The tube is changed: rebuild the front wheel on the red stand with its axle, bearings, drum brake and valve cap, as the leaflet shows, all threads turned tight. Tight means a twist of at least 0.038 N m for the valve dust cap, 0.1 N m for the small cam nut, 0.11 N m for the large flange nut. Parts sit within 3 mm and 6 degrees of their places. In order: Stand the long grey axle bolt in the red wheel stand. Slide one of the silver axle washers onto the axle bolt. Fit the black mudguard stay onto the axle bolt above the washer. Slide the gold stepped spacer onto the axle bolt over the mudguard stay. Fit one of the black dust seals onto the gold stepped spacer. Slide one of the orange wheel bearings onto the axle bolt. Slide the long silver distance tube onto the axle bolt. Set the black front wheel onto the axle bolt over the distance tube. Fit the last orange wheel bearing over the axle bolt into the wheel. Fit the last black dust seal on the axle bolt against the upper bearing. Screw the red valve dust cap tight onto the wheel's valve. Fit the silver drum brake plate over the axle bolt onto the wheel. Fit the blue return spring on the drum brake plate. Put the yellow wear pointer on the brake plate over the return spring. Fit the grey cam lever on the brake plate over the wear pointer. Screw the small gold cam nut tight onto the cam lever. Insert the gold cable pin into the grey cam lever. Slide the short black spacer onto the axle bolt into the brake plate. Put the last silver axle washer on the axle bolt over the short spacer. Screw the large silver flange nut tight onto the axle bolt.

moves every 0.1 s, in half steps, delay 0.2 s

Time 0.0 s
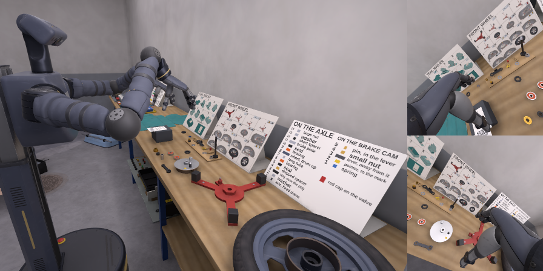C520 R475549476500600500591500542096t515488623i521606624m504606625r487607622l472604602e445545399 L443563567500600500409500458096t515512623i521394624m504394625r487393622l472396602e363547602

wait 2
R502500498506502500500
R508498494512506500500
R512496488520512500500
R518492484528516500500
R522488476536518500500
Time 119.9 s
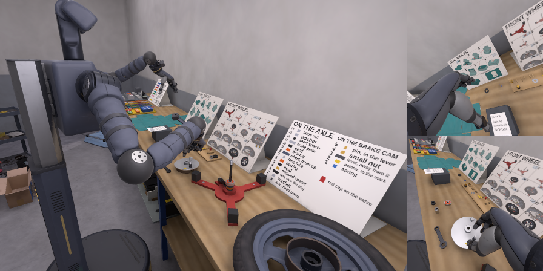C520 R479605487460591515536500593016t515525624i515568626m506544574r490540566l479539560e459572386 L447550593500600500425500433096t515512623i521394624m504394625r487393622l472396602e360535604

R416532584502478500500e502564578
R420528578502480500500e498558578
R428526572500482500500e494552574
R442522558500484500500
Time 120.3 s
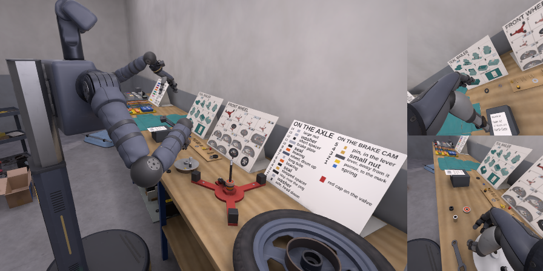C520 R458612507458590508518500598016t515525624i515568626m506544574r490540566l479539559e460586403 L447550593500600500425500433096t515512623i521394624m504394625r487393622l472396602e360535604

R458514540502490500500
R476508522502494500500
R490504508
hold
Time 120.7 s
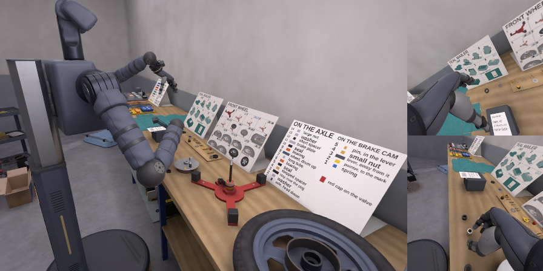C520 R448616516458590504509500600016t515525624i515568626m506544574r490540566l479539559e458592413 L447550593500600500425500433096t515512623i521394624m504394625r487393622l472396602e359535604

hold
hold
R500510508
R500520514
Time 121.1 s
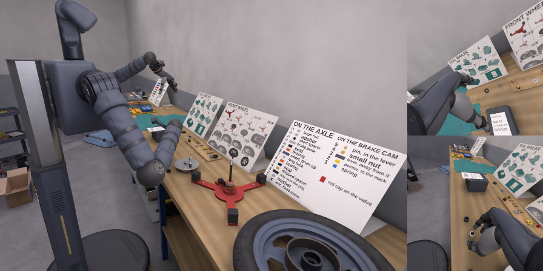C520 R448616516458590504509500600016t515525624i515568626m506544574r490540566l479539559e458592413 L447550593500600500425500433096t515512623i521394624m504394625r487393622l472396602e359535604

R500524512498500498500
R500524504
R500522500
R500522500
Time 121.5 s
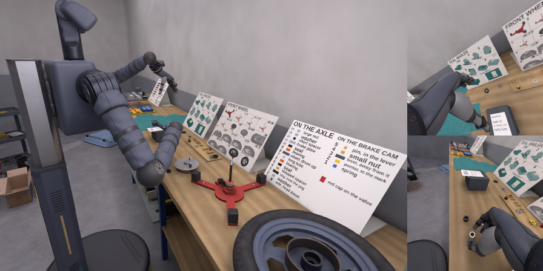C520 R448621518458591503509501600016t515525624i515568626m506544574r490540566l479539559e457593415 L447550593500600500425500433096t515512623i521394624m504394625r487393622l472396602e359535604

R500514500
hold
hold
Rt500503501i500494500
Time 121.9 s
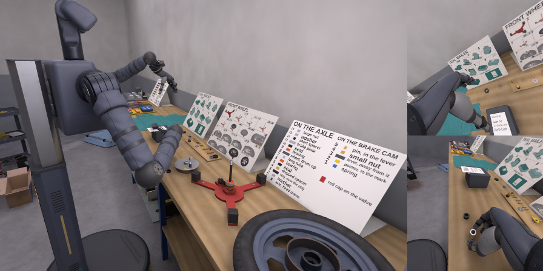C520 R448624518458591503509500600016t515525624i515568626m506544574r490540566l479539559e456594415 L447550593500600500425500433096t515512623i521394624m504394625r487393622l472396602e359535604

Rt500504501
Rt500505500i500493500
Rt500506500i501493500
Rt500505500i501493500
Rt500505500i501493500
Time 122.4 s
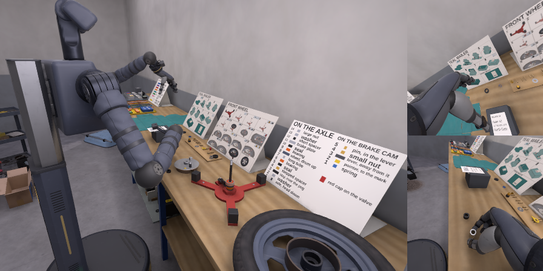C520 R448624518458591503509500600006t515530625i515560626m506544574r490540566l479539559e456594415 L447550593500600500425500433096t515512623i521394624m504394625r487393622l472396602e359535604

Rt501504498i501494498m500500499r500500499
Rt501510497i502489496m500500497r500500497l500500498
Rt502515495i503485494l501500497
Rt501516495i502486494m500500497r500500497
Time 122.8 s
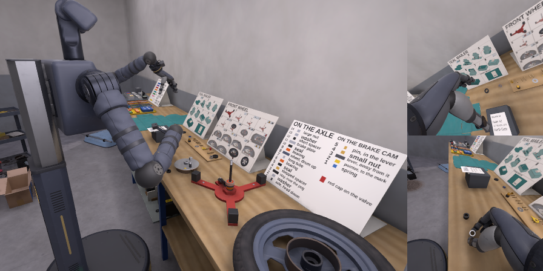C520 R448624518458591503509500600005t515531625i516558626m506544574r490540566l479539559e456594415 L447550593500600500425500433096t515512623i521394624m504394625r487393622l472396602e359535604

Rt502517495i502485494m500500497r500500497l501501497
Rm500500497r500500497
Rt502516495m500500497r500500497l500500498
Rm500500497r500500497l500500498
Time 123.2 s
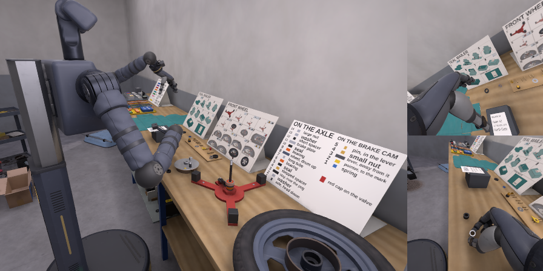C520 R448624518458591503509501600003t515532624i516557626m506544570r490540562l479540555e456594415 L447550593500600500425500433096t515512623i521394624m504394625r487393622l472396602e359535604

hold
R500496500m500500497r500501497l500501498
R500484500
R504470498500502500500m500500497
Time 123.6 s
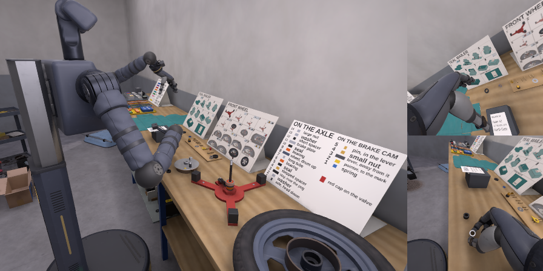C520 R448624518458591503509500600004t515532624i516557626m506544566r490540558l479540553e456594415 L447550593500600500425500433096t515512623i521394624m504394625r487393622l472396602e359535604

R514464488500504500500m500501498r499501499l500501499
R526464474500508500500
R546462452500514500500
R562456436500520502500m500500499r500502499
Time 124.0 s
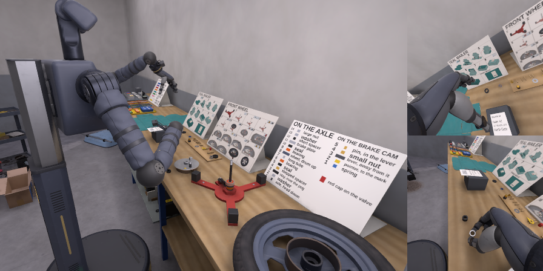C520 R451618517458591504511500599004t515532624i516557626m507545563r490541557l478541551e459591412 L447550593500600500425500433096t515512623i521394624m504394625r487393622l472396602e359535604

R572452428502524502500e506450424
R576448424502524500500e500444422
R578448422500524500500e500436426
R578448424498524500500e496436432
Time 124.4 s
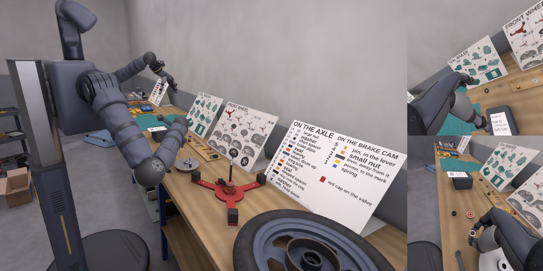C520 R467606501460591513529499596004t515532624i516557626m507545563r490543556l478542551e460580396 L447550593500600500425500433096t515512623i521394624m504394625r487393622l472396602e359535604

R578448424498524500500e490444440
R578448424500526500500e482456450
R578448422500526502500e476474462
R580448422500524502500
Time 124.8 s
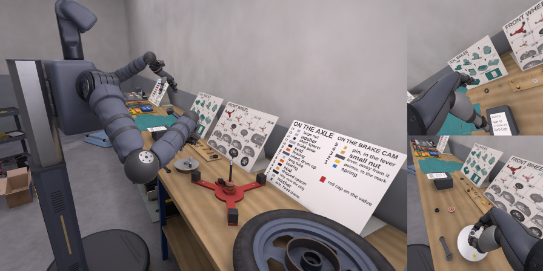C520 R484595484463591520547499588004t515532624i516557626m507545562r490543556l478542551e458568382 L447551593500600500425500433096t515512623i521394624m504394625r487393622l472396602e359535604

R580450422500524500500
R580456420498524500500
R584466418498522500500
R586474416498520500500
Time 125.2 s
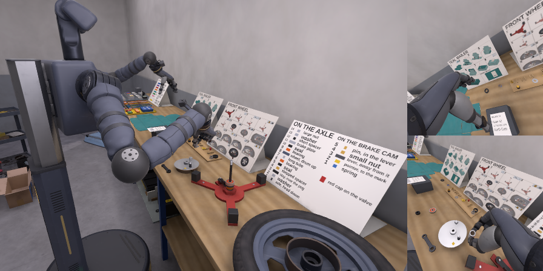C520 R500585469467590527561499579004t515532624i516557626m507545562r490543556l478542551e454566378 L447550593500600500425500433096t515512623i521394624m504394625r487393622l472396602e359535604

R586486416500520500500
R586498416500518500500
R580510422498514500500
R570514432498510500500
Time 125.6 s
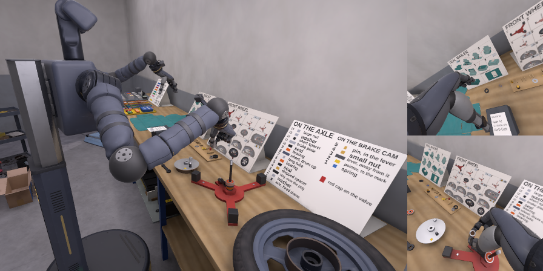C520 R521580449471590532573499568004t515532624i516557626m507545562r490543556l478542551e454565378 L447550593500600500425500433096t515512623i521394624m504394625r487393622l472396602e359535604

R550514450498506500500e514484500
R532512468498504500500
R516508484
hold
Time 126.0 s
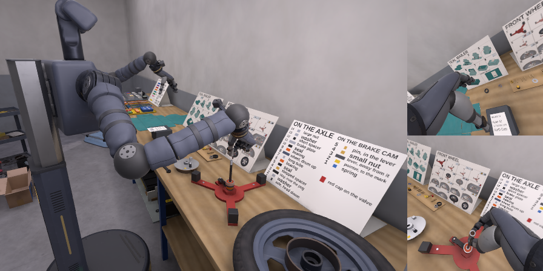C520 R532582438473590533577500564004t515532624i516557626m507545562r490543556l478542551e457562378 L447550593500600500425500433096t515512623i521394624m504394625r487393622l472396602e359535604

R500500500
hold
R498500502
R492504510
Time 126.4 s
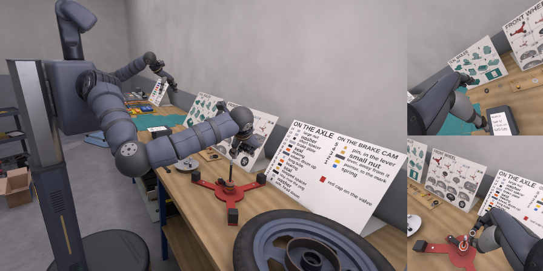C520 R533583437473591533577500564004t515532624i516557626m507545562r490543556l478542551e458562378 L447550593500600500425500433096t515512623i521394624m504394625r487393622l472396602e359535604

R486508516
R488508512
R492508508
R496508504
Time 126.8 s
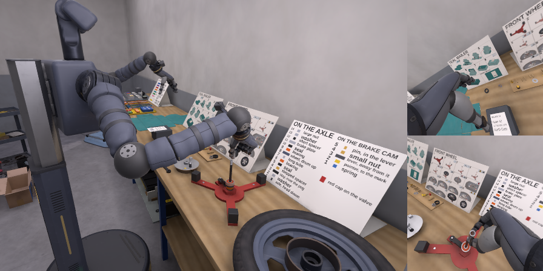C520 R531584440473591533577500564004t515532624i516557626m507545562r490543556l478542551e457563378 L447550593500600500425500433096t515512623i521394624m504394625r487393622l472396602e359535604

R500510502
R500510500
R500510500
R498518500
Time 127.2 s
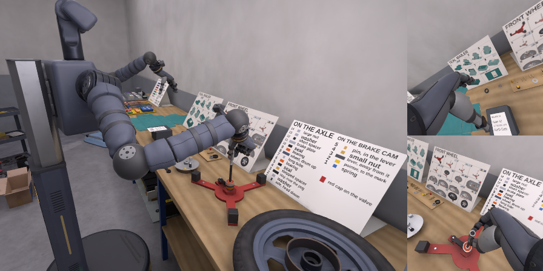C520 R531586440473591533577500564004t515532624i516557626m507545562r490543556l478542551e456564378 L447550593500600500425500433096t515512623i521394624m504394625r487393622l472396602e359535604

R500528500
R500538500
R500544500
R500546500t503516495
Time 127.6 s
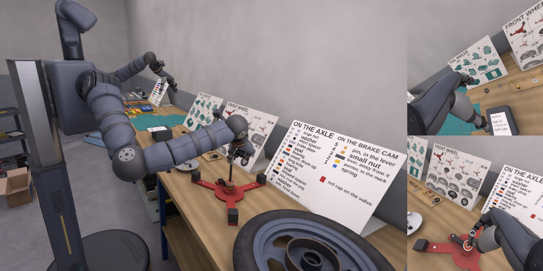C520 R531593440473591533577500564004t515532624i516557626m507545562r490543556l478542551e455566379 L447550593500600500425500433096t515512623i521394624m504394625r487393622l472396602e359535604

R500546500
R498546500
R498542500
R500536500
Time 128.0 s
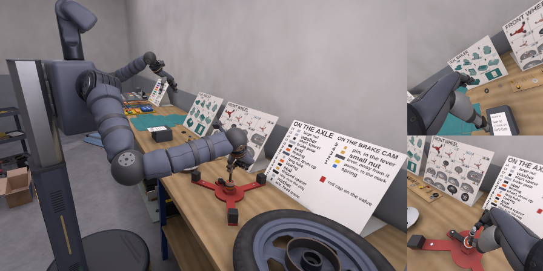C520 R531603440473591533577500564004t516532624i516557626m507545562r490543556l478542551e453570380 L447550593500600500425500433096t515512623i521394624m504394625r487393622l472396602e359535604

R500526500
R500518500
R500512500
hold
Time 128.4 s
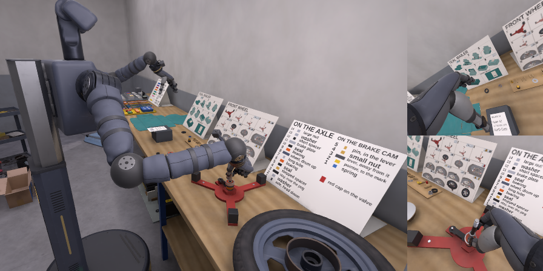C520 R531609440473591533577500564004t516532624i516557626m507545562r490543556l478542551e452572381 L447550593500600500425500433096t515512623i521394624m504394625r487393622l472396602e359535604

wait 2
R500500500t501508498i501493498
Rt501500500i500499500
Rt500498500i500501500
Rt500497500i500502500
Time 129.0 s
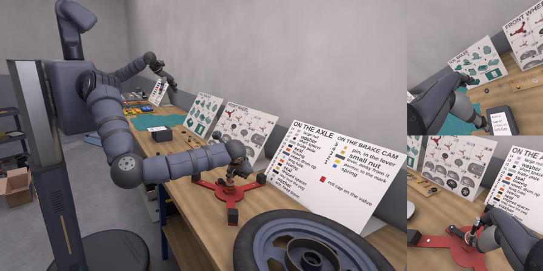C520 R531609440473591533577500564005t516531625i516558626m507545562r490543556l478542551e452573382 L447550593500600500425500433096t515512623i521394624m504394625r487393622l472396602e359535604

Rt500497500i500504500
Rt500495500i499508500m500500502r500499502l500499501
Rt499497500m500497504r500496503l501497503
Rt499500500m500500505r500499505l501498505
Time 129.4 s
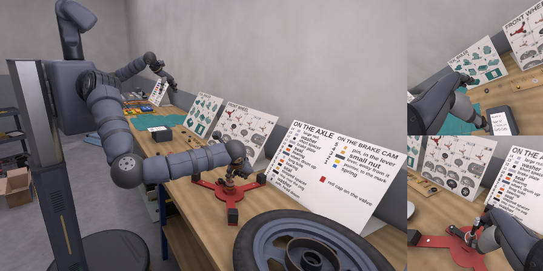C520 R531609440473591533577500564012t516527625i516563626m507545563r490543556l478541551e452573382 L447550593500600500425500433096t515512623i521394624m504394625r487393622l472396602e359535604

Rm500500504r500499503l500499503
Rm500500507r500501505l500500502
Rl500501503
Rm499500505
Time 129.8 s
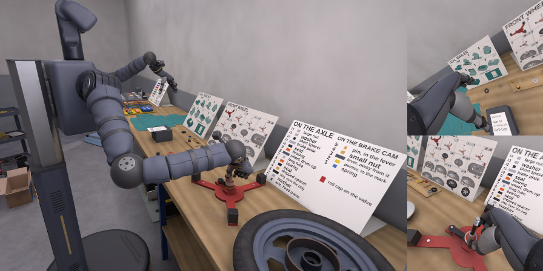C520 R531609440473591533577500564014t515526625i515567626m507544568r490541561l478539555e452573382 L447550593500600500425500433096t515512623i521394624m504394625r487393622l472396602e359535604

Rr500500502l500500502
hold
Rr500499501l501500501
Rr500499501l501500501
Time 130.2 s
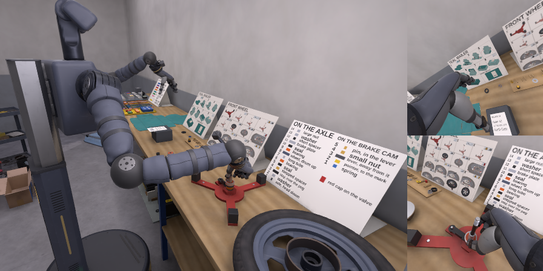C520 R531609440473591533577500564013t515527625i515567626m506543574r490541565l479539559e452573382 L447550593500600500425500433096t515512623i521394624m504394625r487393622l472396602e359535604

hold
R500488498 L490496500502504498500
R502468496e504484490 L472490500504514496500
R506444492e510474488 L448484498506524492500
R510422486e516468488 L428478500508534488500
R508404488500498498500e522462488 L416472500508540486500
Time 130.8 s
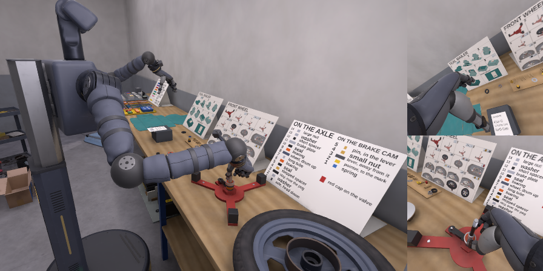C520 R532603439473591533577500564013t515527625i515567626m506543574r490540566l479539559e453570380 L442548593503600503419504441096t515512623i521394624m504394625r487393622l472396602e352535605

R502392500500494496500 L410472500506544484500
R486398530498488492500 L412472500506544484500
R460416568496480486500 L418474502504540484500
R444432592496476482500 L434478502502532486500
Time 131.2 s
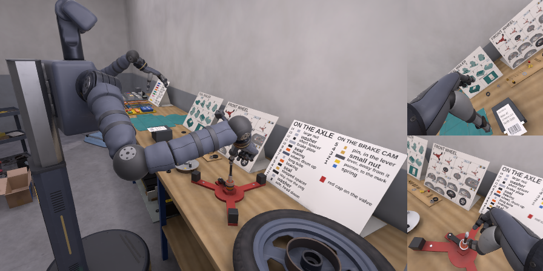C520 R532584439474591532575498566013t515527625i515567626m506543574r490540566l479539559e458562378 L425543593515599506407516466096t515512623i521394624m504394625r487393622l472396602e323535604

R438438598496474480500 L452484502500524490500
R440438596498476480500e526464502 L472490502500514494500
R440438596500476480500e532450502
R440438596500476480500
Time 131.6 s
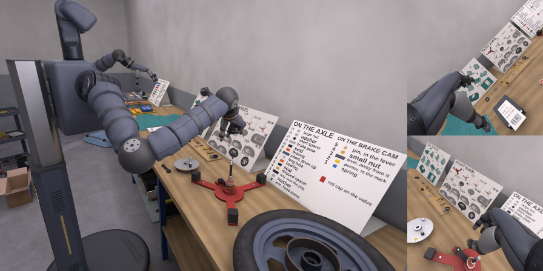C520 R519567461484596524559490580013t515527625i515567626m506543574r490540566l479539559e462556379 L412539593525597504404526488096t515512623i521394624m504394625r487393622l472396602e305532598

R440438596502476480500i500499499
R438436596502476480500
R438436596504478480500
R442438590506480482500
